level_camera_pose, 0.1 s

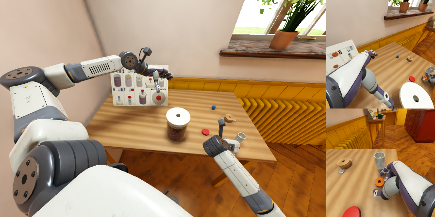R 349 559 312, 18 77 61, 96 0 -28, 32, tips 15 14 124, 15 79 125, 6 44 74, -10 40 66, -21 39 60. L 17 317 511, 56 77 -30, -47 0 -88, 96, tips 15 31 112, 21 -125 112, 4 -125 113, -12 -126 110, -29 -121 89. Base. Head 36 44. Camera 578, 0 70 72, 100 0 0
R587640328518577561596500472032t500500500i500500500m500500500r500500500l500500500 L504579378556577470453500412096t500500500i500500500m500500500r500500500l500500500 B500500500 E500500

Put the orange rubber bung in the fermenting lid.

R587640328518577561596500472029t500506500i500494500m500499500 E499500
